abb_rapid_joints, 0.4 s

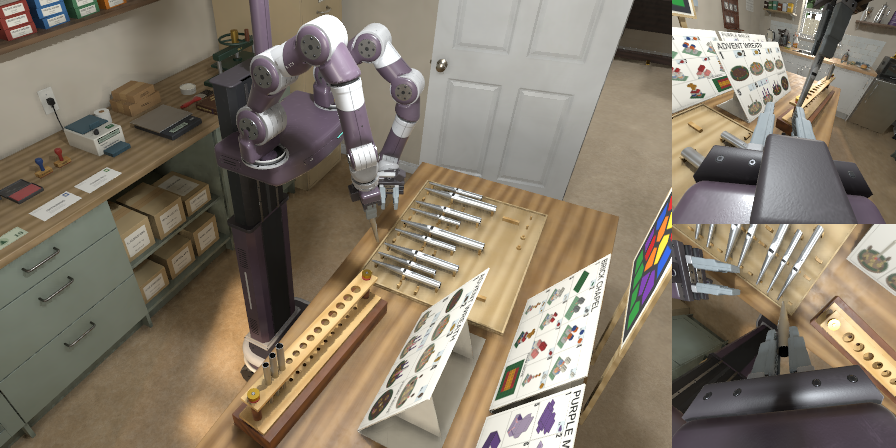R joints 2 21 22 121 46 24 91, 358 -131 312, -1 29 -96, 69 -69 -22, 17. L joints 7 51 72 74 -71 -92 -17, 355 15 239, 44 -89 -6, -90 -44 -2, 28. Torso joints 974. Base. Camera 810 -1109 1147, -38 67 -63, 87 49 0
T_ROB_R: MoveAbsJ [1.5,21.3,21.9,120.9,46.2,23.9,90.8], vmax, fine, tool0;
T_ROB_R: g_MoveTo 17.0;
T_ROB_L: MoveAbsJ [7.5,50.7,71.7,74.0,-70.7,-91.7,-16.6], vmax, fine, tool0;
T_ROB_L: g_MoveTo 27.9;
Set_torso [974.0];
Set_base [0.0,0.0,0.0];

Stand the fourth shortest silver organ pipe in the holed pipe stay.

T_ROB_R: MoveAbsJ [14.8,19.4,13.1,120.7,19.8,33.7,92.9], vmax, fine, tool0;
T_ROB_R: g_MoveTo 8.4;
T_ROB_L: MoveAbsJ [18.0,47.8,69.4,79.7,-60.4,-76.1,-8.5], vmax, fine, tool0;
